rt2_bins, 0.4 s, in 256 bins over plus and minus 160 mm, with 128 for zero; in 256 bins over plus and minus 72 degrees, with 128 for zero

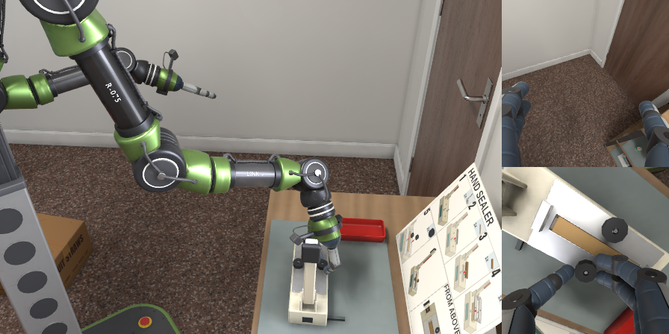R 483 -402 86, 1 1 -100, 5 100 1, 24, tips 0 -22 145, 12 20 146, -12 20 146. L 471 206 301, 78 26 -57, 31 -95 0, 126, tips 0 75 145, 12 -74 147, -12 -74 147. Base. Camera -88 -1039 1010, 41 69 -60, 84 -54 -3

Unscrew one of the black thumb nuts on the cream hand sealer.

0 128 129 128 128 128 39 205 128 128 128 128 129 128 128 128 128 128 128 128 128 128 128 0 128 128 128 128 128 128 128 128 128 128 128 128
